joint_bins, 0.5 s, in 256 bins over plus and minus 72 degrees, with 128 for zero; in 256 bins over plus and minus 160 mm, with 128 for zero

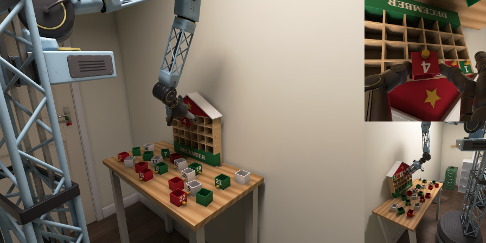R joints 29 67 20 128 -13 -55 -107, 680 -14 264, 75 15 -65, -7 99 15, 46, tips 0 -36 176, 30 100 175, 0 33 178, -30 95 177. Torso joints 859. Camera -295 -697 562, 78 57 -25, 57 -82 -7

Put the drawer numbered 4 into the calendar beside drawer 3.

128 128 128 127 128 128 128 52 128 128 128 128 128 128 128 128 128 128 128 128 128
